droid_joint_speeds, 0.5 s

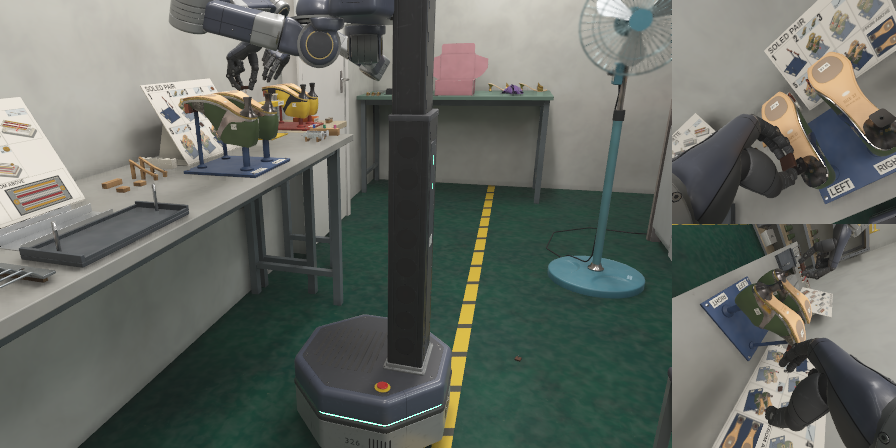R joints 78 79 -60 96 111 -85 -81, 463 -311 1123, 51 0 -86, -1 100 0, 58, tips 15 10 124, 24 84 125, 7 84 126, -10 40 66, -21 39 59. L joints 25 108 -73 121 77 -101 96, 380 44 1116, 0 0 -100, -100 -2 0, 18, tips 15 -29 124, 23 -61 126, 6 -62 125, -10 -42 56, -22 -42 51. Torso joints 600. Base. Camera -380 1421 1203, 31 -89 -32, -95 -32 -3

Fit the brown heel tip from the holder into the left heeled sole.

[0.00, 0.00, 0.00, 0.00, 0.00, 0.00, 0.00, 0.39, 0.000, 0.000, 0.000, 0.000, 0.000, 0.000, 0.000, 0.000, 0.000, 0.000, 0.000, 0.000, 0.000, 0.000, 0.000, -0.02, -0.01, -0.01, 0.02, -0.02, 0.01, 0.04, 0.97, 0.000, 0.000, 0.000, 0.000, 0.000, 0.000, 0.000, 0.000, 0.000, 0.000, 0.000, 0.000, 0.000, 0.000, 0.000, 0.000, 0.000, 0.000, 0.000]
